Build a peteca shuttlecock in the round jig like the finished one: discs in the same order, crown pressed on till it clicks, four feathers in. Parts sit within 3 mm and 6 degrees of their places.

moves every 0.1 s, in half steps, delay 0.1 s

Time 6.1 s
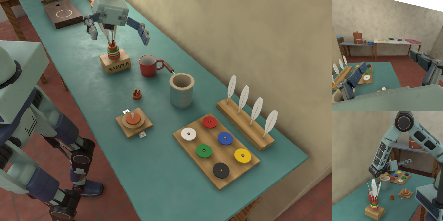C549 R467593397537506407414464464138e409512436

hold
R500490500
R500474500
R500466500
R500466500
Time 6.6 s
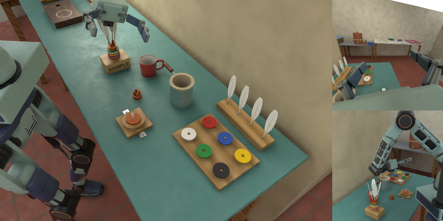C549 R467590397537506407414464464138e408510435

R500476500
hold
hold
hold
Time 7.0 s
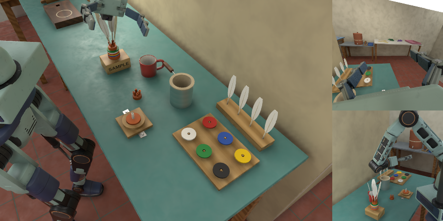C549 R467586397537507407414464463138e407506432

B500499500
B500496500
B501493500
B501489500
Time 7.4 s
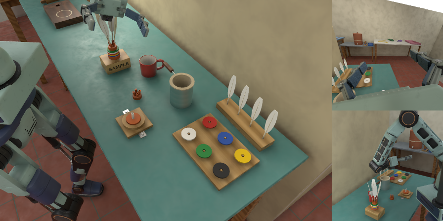C549 R467586396537506407414464464138e407507431

B502485500
B502482500
B502479500
B502476500
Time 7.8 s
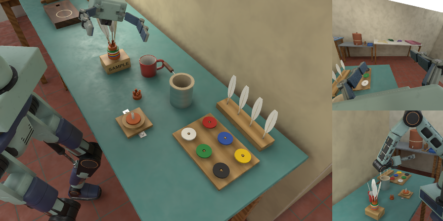C549 R468586389537506407414464464138e407507425

B503473500
B503470500
B504468500
B504466500
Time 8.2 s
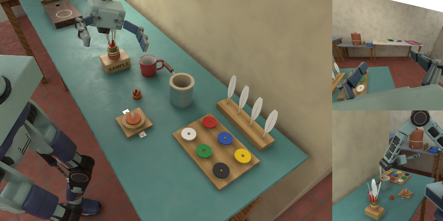C549 R468586377537506407414464464138e408507414

B504464500
B504463500
B504462500
B504462500
